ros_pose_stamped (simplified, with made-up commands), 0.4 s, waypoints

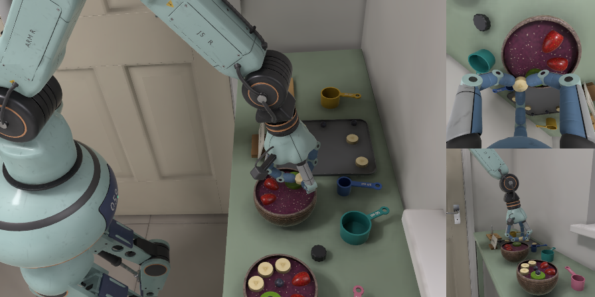R 498 -120 947, 23 -4 -97, -26 96 -11, 21, tips 0 -19 132, 16 9 132, -16 9 132. Camera 389 -707 1641, -4 71 -70, 99 -5 -11
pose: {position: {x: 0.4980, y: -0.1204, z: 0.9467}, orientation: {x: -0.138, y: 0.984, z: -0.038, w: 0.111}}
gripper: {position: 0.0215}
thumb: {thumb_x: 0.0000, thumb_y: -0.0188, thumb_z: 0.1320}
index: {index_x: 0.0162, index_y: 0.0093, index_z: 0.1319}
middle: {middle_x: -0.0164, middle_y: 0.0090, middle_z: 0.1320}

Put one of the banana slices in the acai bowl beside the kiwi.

pose: {position: {x: 0.4976, y: -0.1335, z: 0.9464}, orientation: {x: -0.173, y: 0.977, z: -0.050, w: 0.118}}
gripper: {position: 0.0064}
thumb: {thumb_x: 0.0000, thumb_y: -0.0176, thumb_z: 0.1314}
index: {index_x: 0.0132, index_y: 0.0079, index_z: 0.1305}
middle: {middle_x: -0.0134, middle_y: 0.0076, middle_z: 0.1306}
